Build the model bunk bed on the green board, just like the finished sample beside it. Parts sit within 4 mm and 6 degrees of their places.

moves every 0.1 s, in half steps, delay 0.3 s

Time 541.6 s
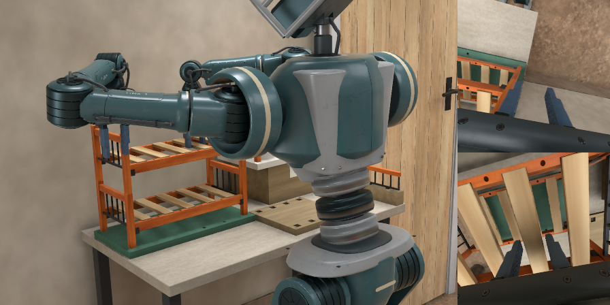C513 R473592680500600501579499561040e547536670 L428583608500600500421500438040e424538534

R574430521500532500500e569450526
R581438524500534498500e576456523
R585446525500536498500
R591454526500536498500
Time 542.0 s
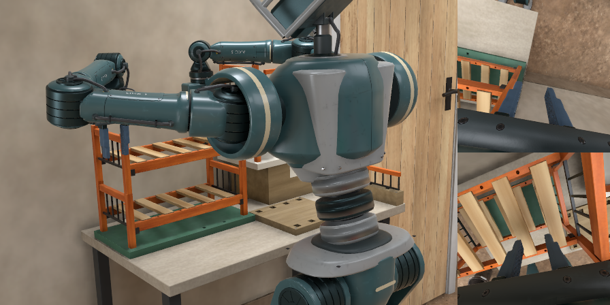C513 R486575684500600501590499544030e558527674 L428583608500600500421500438040e424539534

R596466529500534500500
R600478530500534500500
R601490532500532498500
R599498534500530498500
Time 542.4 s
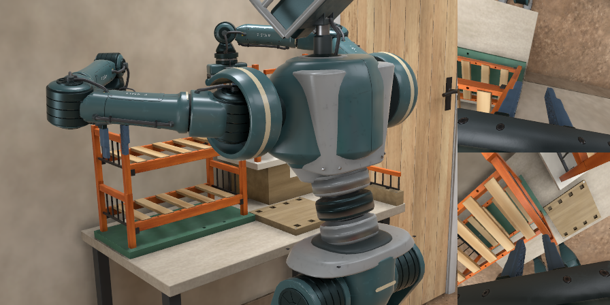C513 R507566690500600501598500519030e577521679 L428583608500600500421500438040e424539534

R598502538500530498500e588506500
R597504541500528498500e583508495
R594506546500528498500e574516494
R592508550500528500500e570518491
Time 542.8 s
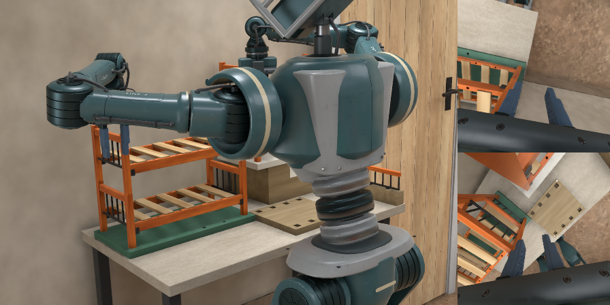C513 R526566697501600501600499498030e598522681 L428583608500600500421500438040e424539534

R591510554500528500500
R589512555502528500500
R588514557502528498500
R588516557500528498500
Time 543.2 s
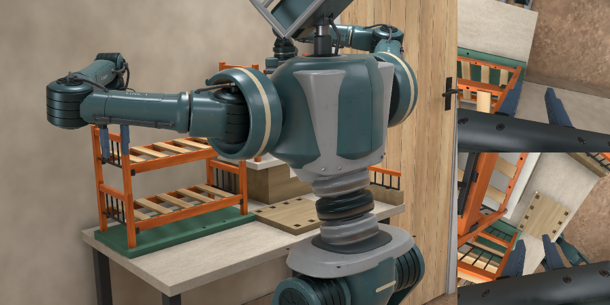C513 R549568709501600501596500474030e614526679 L428583608500600500421500438040e424539534

R586520557500528500500
R584524558502528500500
R584526558502528500500e530512487
R584526560502528500500
